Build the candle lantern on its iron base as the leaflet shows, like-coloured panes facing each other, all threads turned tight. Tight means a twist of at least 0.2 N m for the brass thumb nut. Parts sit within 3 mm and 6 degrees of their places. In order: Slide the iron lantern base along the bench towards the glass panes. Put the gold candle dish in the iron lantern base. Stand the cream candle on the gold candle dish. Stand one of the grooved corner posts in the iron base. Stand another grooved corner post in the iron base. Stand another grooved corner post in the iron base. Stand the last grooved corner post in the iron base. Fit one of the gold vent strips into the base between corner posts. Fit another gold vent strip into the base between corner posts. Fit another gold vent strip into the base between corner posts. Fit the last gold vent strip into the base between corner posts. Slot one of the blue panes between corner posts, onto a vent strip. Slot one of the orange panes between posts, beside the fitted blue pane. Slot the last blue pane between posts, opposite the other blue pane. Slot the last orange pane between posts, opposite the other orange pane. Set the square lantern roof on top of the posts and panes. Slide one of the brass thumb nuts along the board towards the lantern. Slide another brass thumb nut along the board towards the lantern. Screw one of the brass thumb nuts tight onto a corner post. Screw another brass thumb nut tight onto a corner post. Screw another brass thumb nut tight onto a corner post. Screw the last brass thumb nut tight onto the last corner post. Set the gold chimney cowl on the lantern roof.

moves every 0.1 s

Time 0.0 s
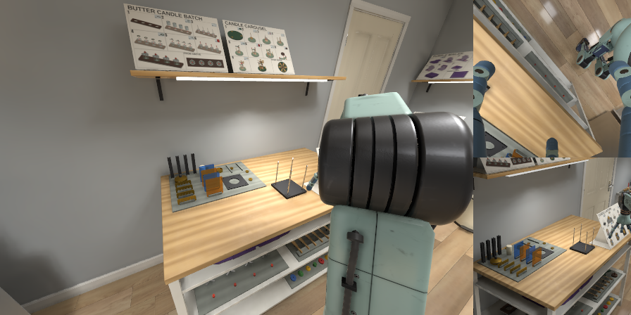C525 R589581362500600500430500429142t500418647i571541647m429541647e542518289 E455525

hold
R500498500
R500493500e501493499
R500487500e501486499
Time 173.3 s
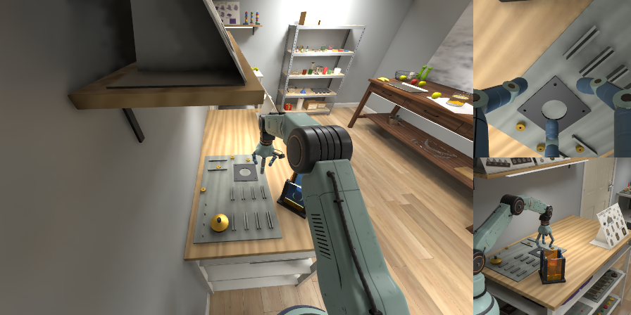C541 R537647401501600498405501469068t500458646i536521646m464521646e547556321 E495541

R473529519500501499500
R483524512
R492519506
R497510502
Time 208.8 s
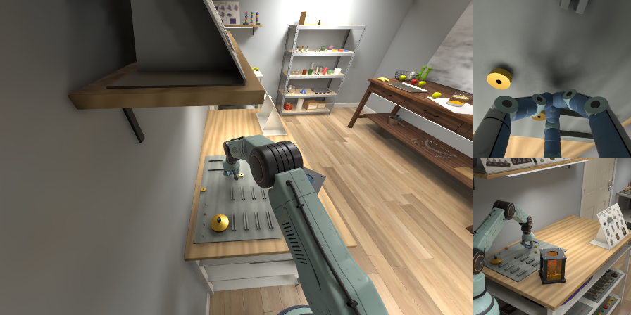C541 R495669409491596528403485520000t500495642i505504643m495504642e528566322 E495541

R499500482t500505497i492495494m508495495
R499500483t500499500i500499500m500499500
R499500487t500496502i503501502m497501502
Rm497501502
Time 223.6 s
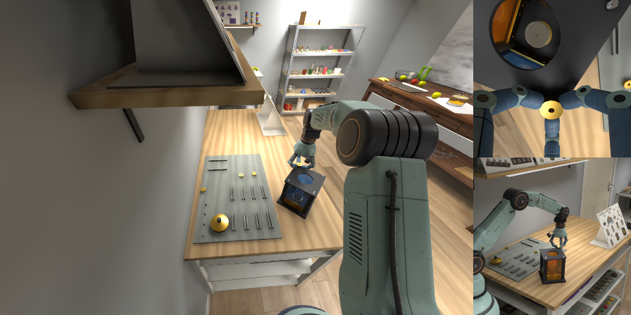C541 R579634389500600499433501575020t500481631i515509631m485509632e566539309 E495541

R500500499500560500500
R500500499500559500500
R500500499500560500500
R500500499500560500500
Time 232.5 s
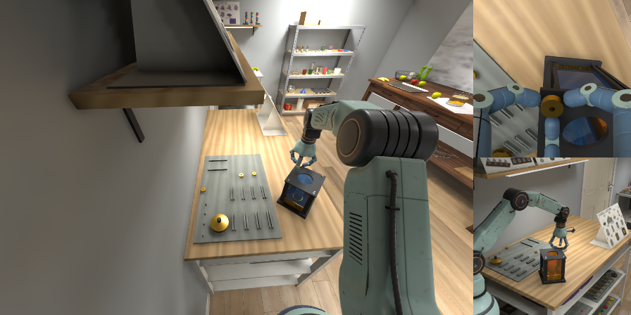C541 R580634389500600499555500416030t500477632i520512632m480512632e567539309 E495541

R500501500500441500500
R500500500500440500500
R500500500500439500500
R500500500500440500500
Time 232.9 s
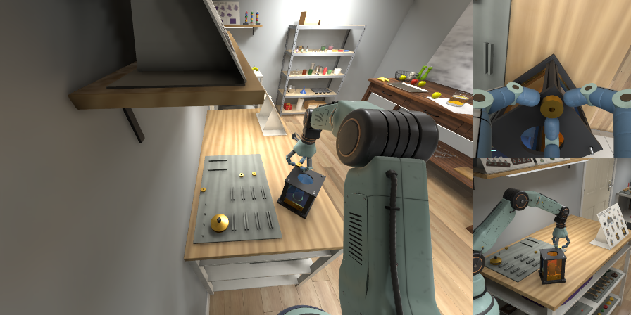C541 R580634389500600500600500491031t500476633i520512632m480511633e566539309 E495541

R500500500500439500500
R500500500499440500500
R500500500499440500500
R500501500500440500500
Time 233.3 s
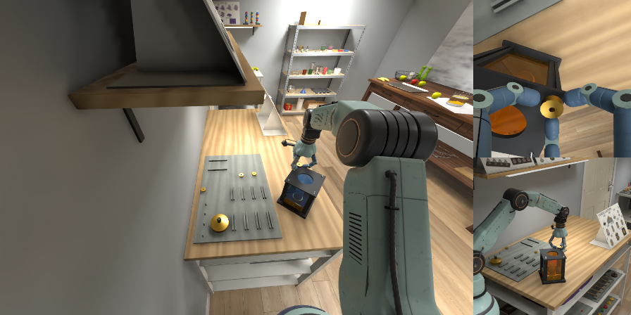C541 R580634389501600499576500565031t500476633i520512632m480511633e566539309 E495541

R500500500500441501500
R500500500499440500500
R500500500499440500500
R500500500500441500500
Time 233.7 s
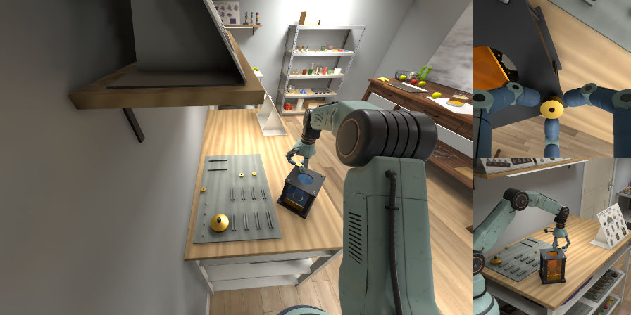C541 R580634389500600499498501600031t500476633i520512632m480511633e566539309 E495541

R500500500500440500500
R500500500500440500500
R500500500499440500500
R500500500499440500500
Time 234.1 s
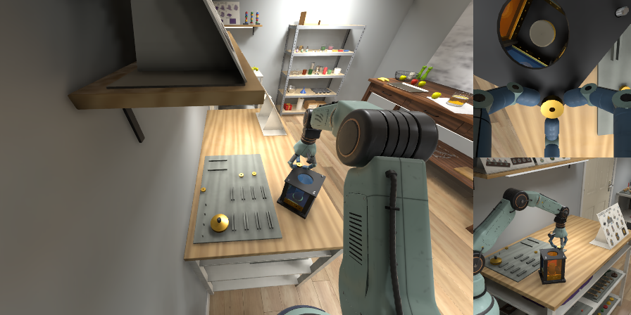C541 R580634389500600499414501551031t500476633i520512632m480511633e566539309 E495541

R500500500500441500500
R500500500500439500500
R500500500500439500500
R500500500500440500500
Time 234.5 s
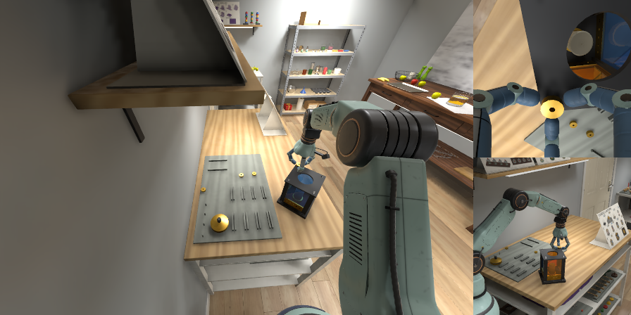C541 R580634389500600500407500464031t500476633i520512632m480511633e566539309 E495541

R500500500500441500500t500506500i496498500m504498500
R500500500499440500500
R500500500499444500500i496498500m504498500
R500500500500466500500t500501500i496498500m504498500
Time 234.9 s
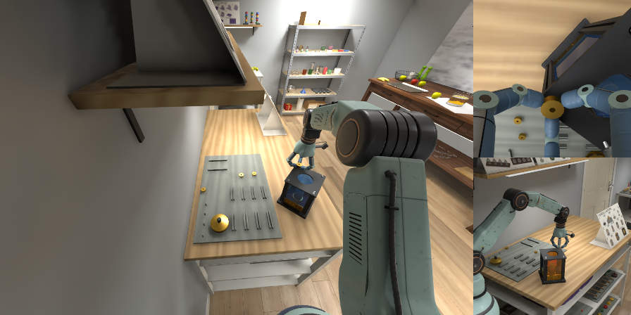C541 R580634389500600499464499407024t500481633i517511633m483510633e566539309 E495541

R500500500500488500500t500500499i499499499m502499499
R500500500500498500500t500503497i495496496m506497496
Rt500507495i491494493m510495493
R500500500500504500500t500508495i490493493m511495493
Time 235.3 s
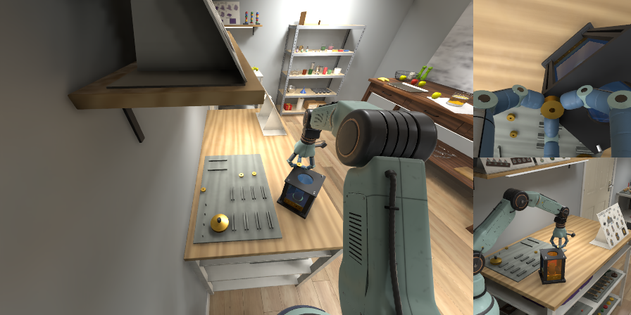C541 R580634389500600499467499406021t500482632i516510632m484508632e566539309 E495541

R500499500500525500500t500507496
R500499500501548500500
R500499500501558500500m509495494
R501499500500560500500
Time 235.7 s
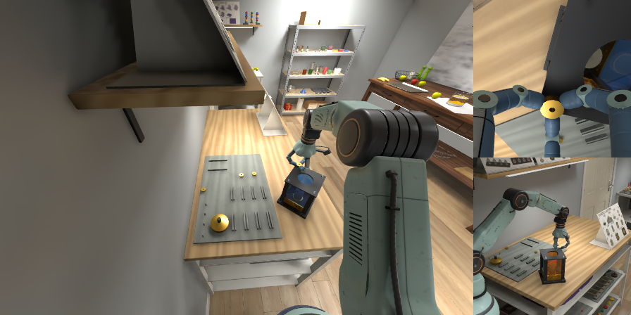C541 R580634389500600500414500448020t500482632i516509632m485509632e566539309 E495541

R501499500500561500500t500506496
R500499500500560500500
R500499500500561500500
R500499500500559500500
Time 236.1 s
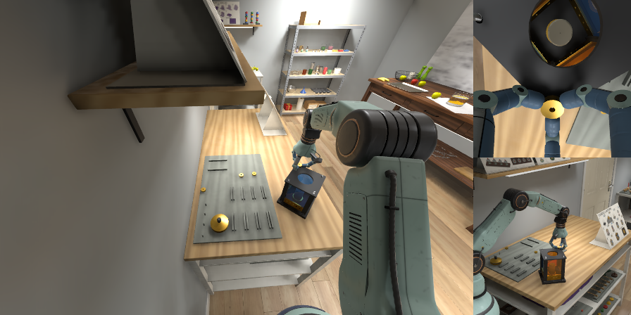C541 R580634389500600499406500535020t500482632i516509632m485509632e566539309 E495541

R500499500500559500500
R500499499500560500500
R500499499500560500500
R500499500500560500500
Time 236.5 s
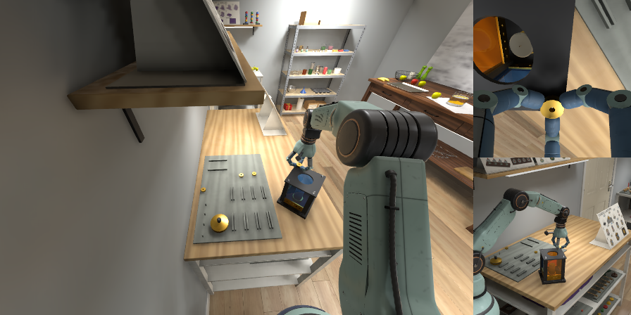C541 R580634389500600499470501595020t500481632i516509632m485509632e566539309 E495541

R500499500500559500500
R499499500500559499500m508494494
R499499500500561499500
R499498500501560500500
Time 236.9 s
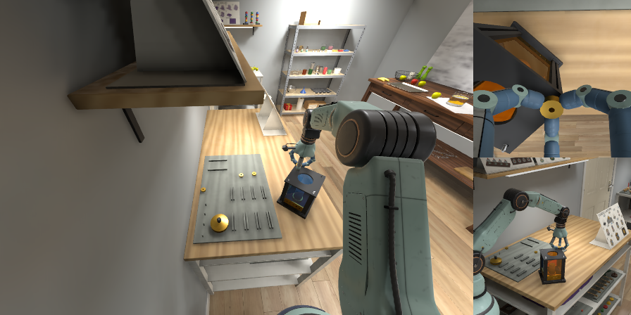C541 R580634389500600499555501583020t500481632i516509631m484508632e566540309 E495541

R500498500501559500500
R500499500500560500500
R499499500500561500500
R499498500500560499500
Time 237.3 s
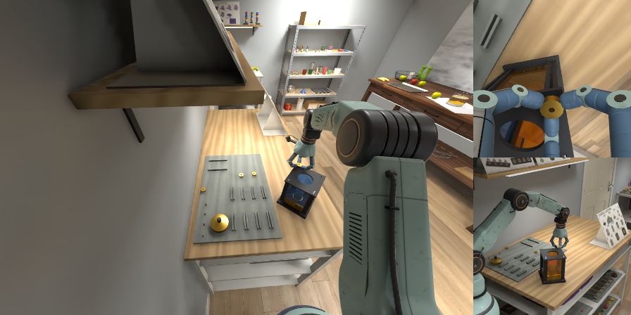C541 R580634389500600499598500520020t500481632i516509631m484508632e567539309 E495541

R499498500500560499500
R499499501501560500500
R500499501501560500500
R500498501500559499500t500505498i493495496m507496496
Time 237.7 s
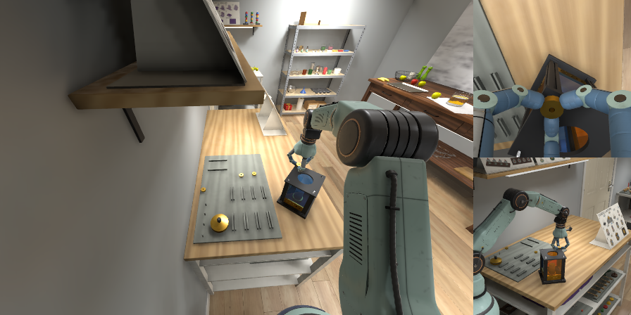C541 R580634389500600500569500427021t500481632i516509631m484508632e567539309 E495541

R500498501500561499500t500502500i498498499m502498499
R500499501500556500500t500499500i501500500m499500500
R500499500500536500500t500496499i502501499m497501499
Rt500496499i503502499m497501499
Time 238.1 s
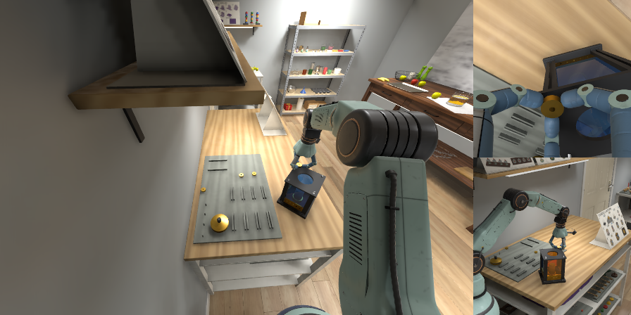C541 R580634389500600499511499401025t500479632i518510632m482510632e566539309 E495541

Rm498501499
R500500500500500500500i501501500
Ri501501500m498501500
R500500500500496500500t500499501i501501501m499501501
R500501500500475500500m499501501
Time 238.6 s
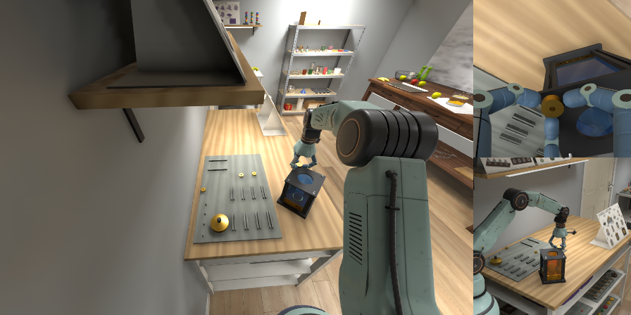C541 R580634389500600499513499401030t500477632i520512632m480511632e566539309 E495541

R500501500500452500500
R500500500500442500500
R500499500500440500500
R500500500499440500500
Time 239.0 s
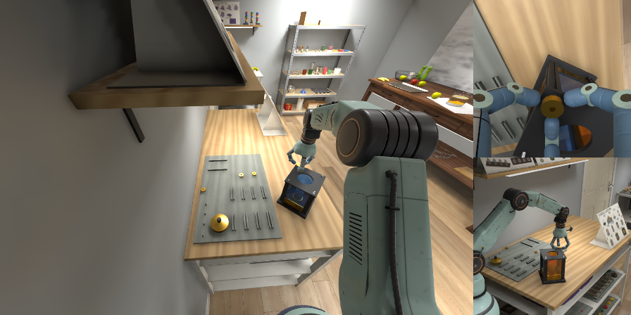C541 R580634389500600500580500440031t500476633i520512632m480512633e566539309 E495541

R500501500499441500500
R500501500500439501500
R500500500500440501500
R501500500500439500500
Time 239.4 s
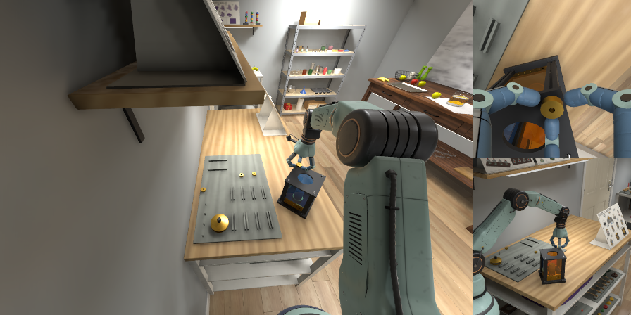C541 R580634389500600499597500525031t500476633i520512632m480512633e566539309 E495541

R500500500500440500500
R500500500500440500500
R500500500500440500500
R500500500499440500500
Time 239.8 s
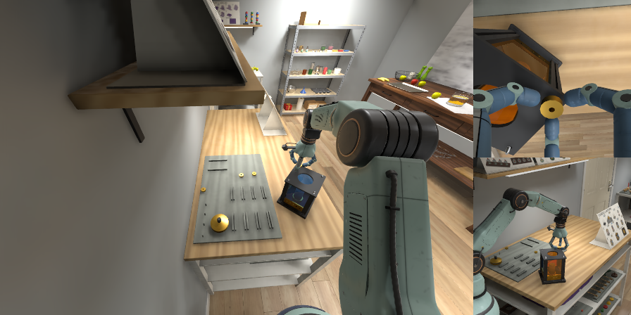C541 R580634389500600500541500591031t500476633i520512632m480512633e566539309 E495541

R500500500499440500500
R500500500500441500500
R500500500500440500500
R500500500500440500500
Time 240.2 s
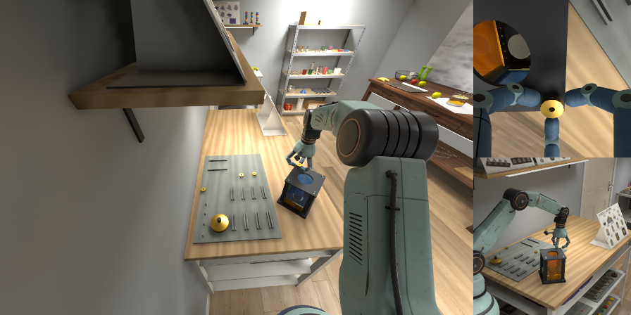C541 R580634389500600500454500589031t500476633i520512632m480512633e566539309 E495541

R500500500499441500500
R500500500499441500500
R500500500500439500500
R500500500500440500500
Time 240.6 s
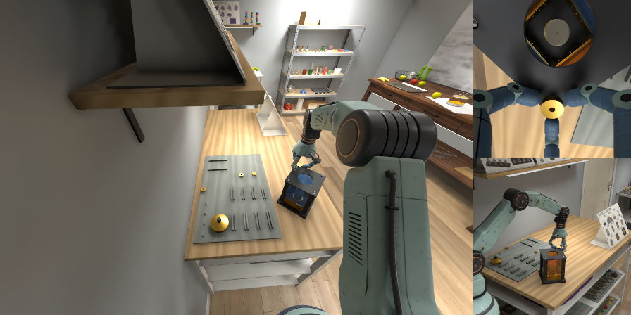C541 R580634389500600499402500519031t500476633i520512632m480512633e567539309 E495541

R500500500500440500500
R500500500500440500500
R500500500500441500500t500506500i496497500m505498500
R500500500500440500500
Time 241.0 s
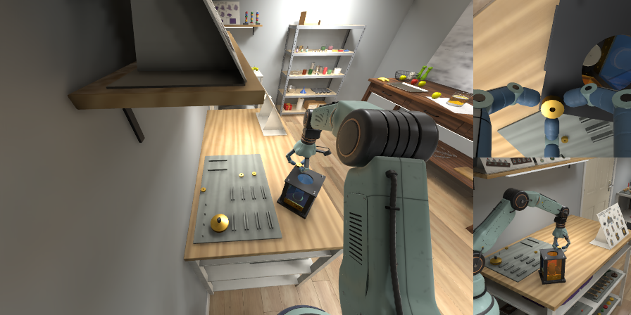C541 R580634389500600500424500435030t500477633i520512633m480511633e566539309 E495541

R500500500499444500500i496497500m505497500
R500500500500466500500t500499500i496498500m504497500
R500500500500487500500t500500499i497499498m503499498
Rt500504497i494496495m507497495
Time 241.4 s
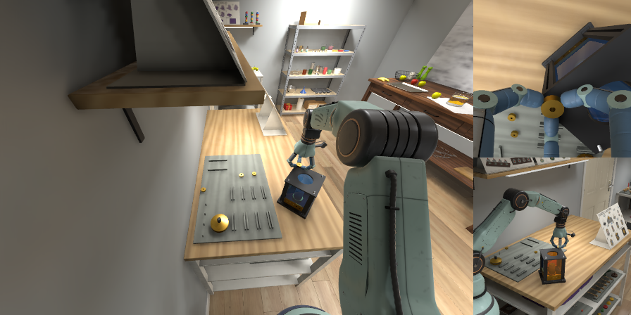C541 R580634389500600499468500405023t500480633i517510633m483509634e567539309 E495541

Rt500508495i490494492m511495492
R500500500500505500500t500505497i493495495m508496495
R500499500500525500500t500503498i493496496m507497496
R500499500500548500500
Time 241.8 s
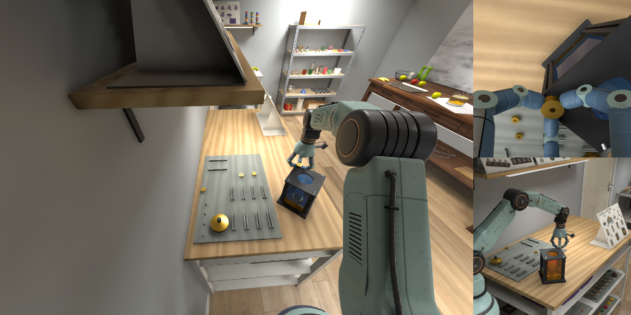C541 R580634389500600499454499411021t500482632i517509632m484508632e566539309 E495541

R500499500500558500500t500504498m507496496
R500499500500560500500t500505497i491496495m508496495
R500499500500560500500t500506497i490496494m509495494
R500499500500560499500i489496494m510495494
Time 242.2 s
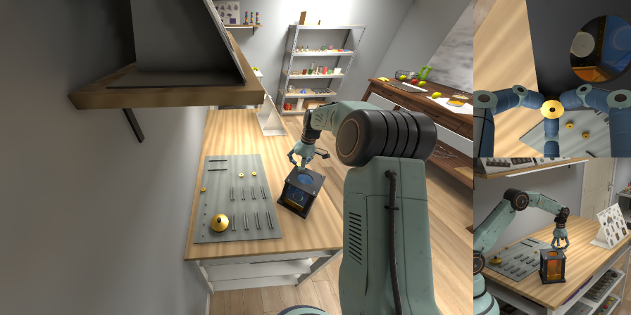C541 R580634389500600499402500480021t500482632i517509632m484508632e567539309 E495541

R500499500500560499500
R500499500501560500500
R500499500501559500500
R500499500500560500500
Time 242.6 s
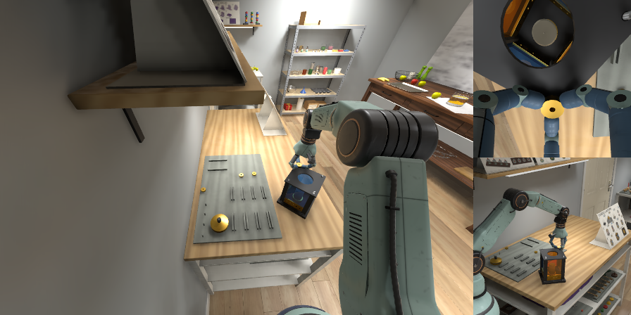C541 R580634389500600500423500564021t500482632i516509632m484508632e566539309 E495541

R500499500500560500500
R500499500500559500500
R500499500500560500500
R500499500500561500500
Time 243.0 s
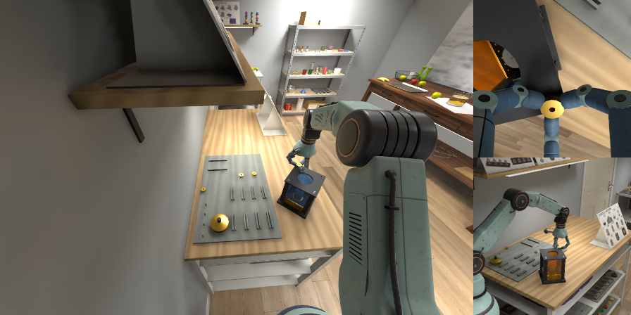C541 R580634389500600499502501600020t500482632i516509632m484508632e567539309 E495541

R500499500500560500500
R500499500500560500500
R500499500501560499500
R500499500501561499500
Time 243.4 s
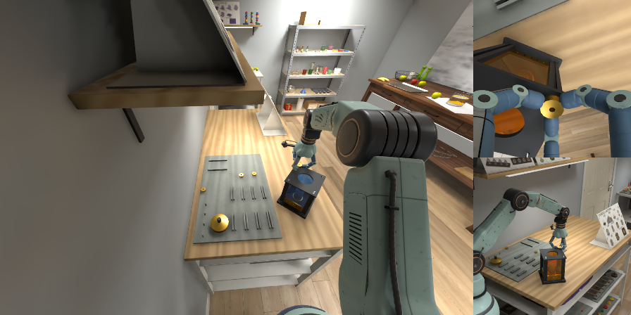C541 R580634388500600499580500561020t500482632i516509632m484508632e566539309 E495541

R500499500500560500500
R500499501500560500500
R500499501500561500500
R500499500501560500500
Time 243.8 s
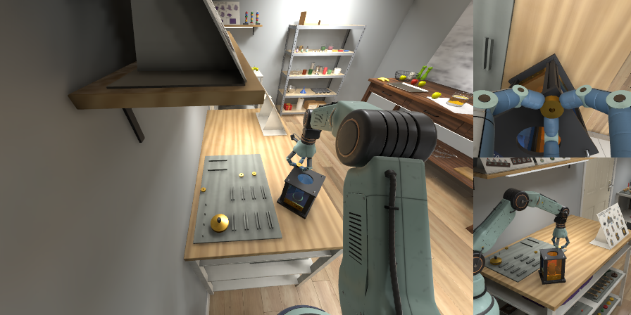C541 R580634389500600499597500475020t500482632i516509632m484508632e567539309 E495541

R500499500500560500500
R500499500500560500500t500505497i492498496m508496495
R500499500500559499500t500502499i497499499m503499499
R500499500500557499500t500499500i501500500m499500500
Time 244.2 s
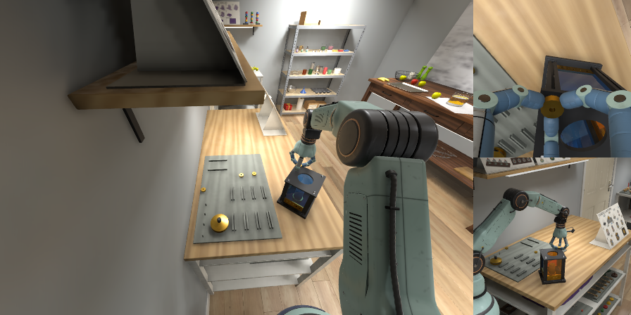C541 R580634389500600499541499409021t500482632i516510633m484508633e567539309 E495541

R500499500500535500500t500497500i503501500m497501500
R500499500500512500500t500495499i503502499m496502499
R500500500500502500500
Rt500498500
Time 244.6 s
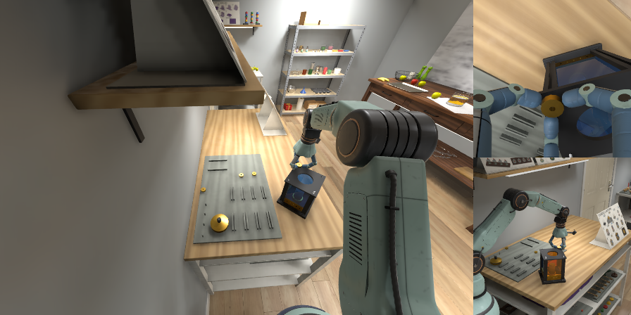C541 R580634389500600499510499401029t500477631i519511632m480510632e566539309 E495541

Rt500499501i501501500m499501500
Rm500501500
R500500500500487500500
R500500500500465500500
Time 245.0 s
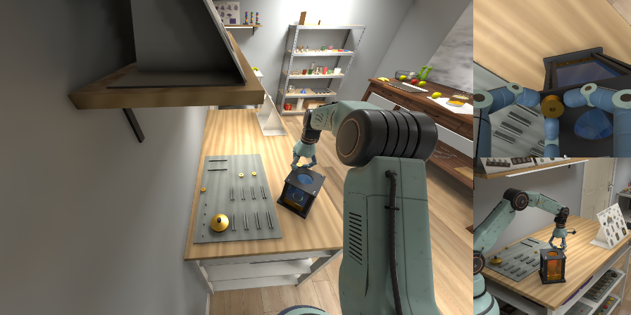C541 R580634389500600499525499403031t500476632i520512632m480511632e566539309 E495541

R500500500500450500500
R500500500500445500500
R500500500500444500500
R500500500500445500500
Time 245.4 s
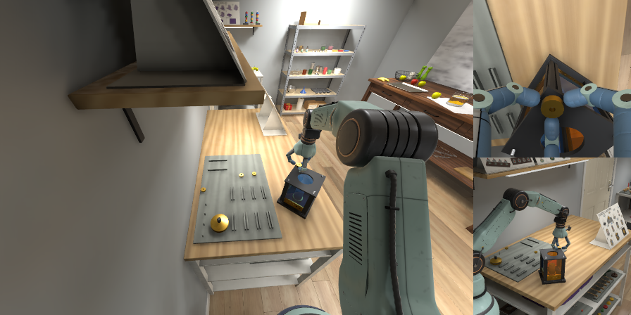C541 R580634389500600500588500452031t500476632i520512632m480511632e566539309 E495541

R500500500499445500500
R500500500499444500500
R500500500500444501500
R500500500500444501500
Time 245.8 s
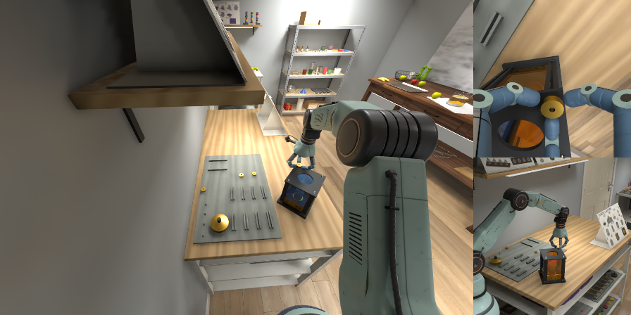C541 R580634389500600500594500534031t500476632i520512632m480511632e566539309 E495541

R501500500500445500500
R500500500500445500500
R500500500500444500500
R500500500499444500500
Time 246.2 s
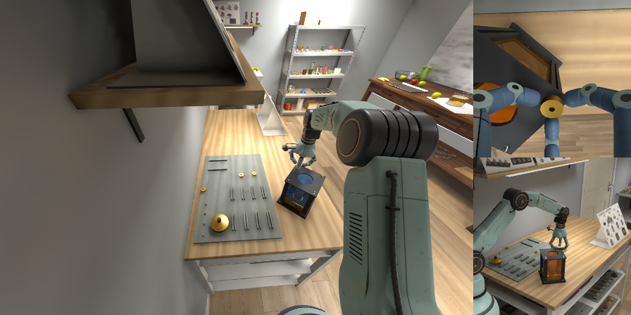C541 R580634389500600500539500592031t500476632i520512632m480511632e567539309 E495541

R500500500499445500500
R500500500500444500500
R500500500500444500500
R500500500500444500500
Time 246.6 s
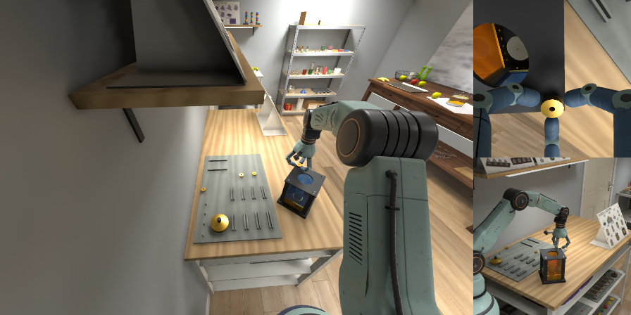C541 R580634389500600500457500590031t500476632i520512632m480511632e566539309 E495541

R500500500500443500500
R500500500499445500500
R500500500499445500500
R500500500500445500500
